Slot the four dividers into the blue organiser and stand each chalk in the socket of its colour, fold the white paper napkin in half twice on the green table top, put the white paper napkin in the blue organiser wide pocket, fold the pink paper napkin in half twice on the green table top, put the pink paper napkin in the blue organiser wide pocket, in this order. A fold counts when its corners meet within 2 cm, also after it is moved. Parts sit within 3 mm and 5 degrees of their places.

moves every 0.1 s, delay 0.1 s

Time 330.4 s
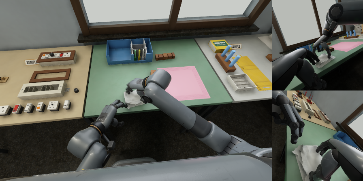C556 R502644341500600501422500563065t517505622i527587625m506587624r487540567e585615267 L486637309547582533493541409063t517493624i527414625m506413624r487460567e432609188

R500502499499500500500t501502500
Rt501502501
Rt500502501i500499500m500500501
hold
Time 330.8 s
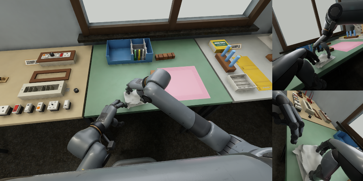C556 R502644341501600500422500563064t518507623i527588625m506587624r487540567e585615267 L486637309547582533493541409063t517493624i527414625m506413624r487460567e431609188

Rt500503500 L500500501499501501500
L500498505497504504500
Rt500502500 L500496510494508508500
L500496512492510510500
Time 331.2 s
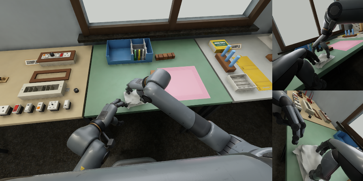C556 R502644341501600500422500563062t517508623i527587625m506587625r487540567e584615267 L486637311545585529488538408064t517493624i527414625m506413624r487460567e429610191

L500496512491510510500
Ri500499500 L501495513492510510500
Rt500500501m500501500 L501496514492510510500
L503502516494507507500
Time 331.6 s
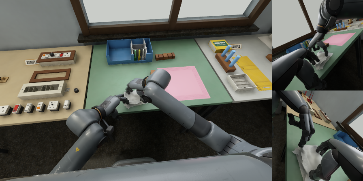C556 R502644341501600500422500563062t517508623i527587625m506587625r487540567e585615267 L486636315534593512469523408064t517493624i527414625m506413624r487460567e418615210

L504508518497504504500
L504512513
R500503500500500500500 L502513506
Rt499499500 L500511500
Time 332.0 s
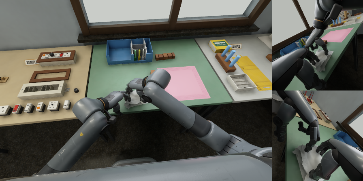C556 R502643340501600500422501563062t517508624i527587625m506587625r487540567e584615267 L487639321529595506462517409064t517493624i527414625m506413624r487460567e415617223

L500508498
L500504496
Rt500499500m500501500 L501502495
L501501493
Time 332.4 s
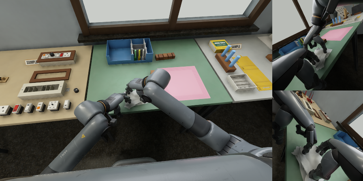C556 R502643341501600500422501563063t517508624i527587625m506587625r487540567e584615267 L487642320530595506463517409064t517493624i527414625m506413624r487460567e416617221

Rt499498499 L501500492
L502500492
L502500492
L502501493
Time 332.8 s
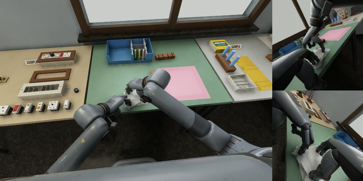C556 R502644341501600500422501563064t517507623i527587625m506587624r487540567e584615267 L488642316530595506463517409064t517493624i527414625m506413624r487460567e416616218

L501501494
L501502496
Rt500499500m500502500 L501504498
Rt500499501
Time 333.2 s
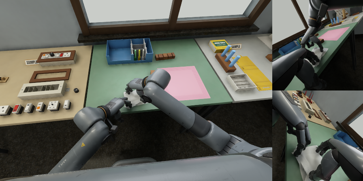C556 R502644341501600500422500563064t516506623i527587625m506587624r487540567e584615267 L489643314530595506463517409064t517493624i527414625m506413624r487460567e416616216

L500503500
hold
Rm500499500
Rt501499500
Lm500500501
hold
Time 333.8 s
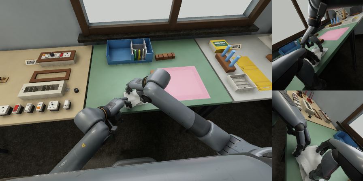C556 R502644341501600500422501563064t517507624i527587625m506588624r487540567e584615267 L489643314530595507463518409064t517493624i527414625m506413624r487460567e417616215

Ri500500501 L500501500m500501501
L500498500
L500495500
Ri500501500 L500492500
L501492498500497496500
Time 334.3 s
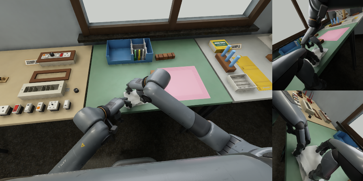C556 R502643341501600500422500563064t517506624i527586625m506587624r487540567e584615267 L489642314530595506463518409063t517493624i527414625m506413625r487460567e416616215

L502495495501494492500
Ri500501499 L503496493502492490500m500499500
L503496492502492489500
L503497493502493490500
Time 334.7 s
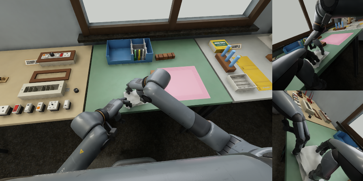C556 R502643341501600500422501563064t517506624i527587625m506587624r487540567e584615267 L490639312540591511474523406063t517493624i527414625m506413625r487460567e419615209

L503498495501495492500
L502499497501497496500
hold
L500500500
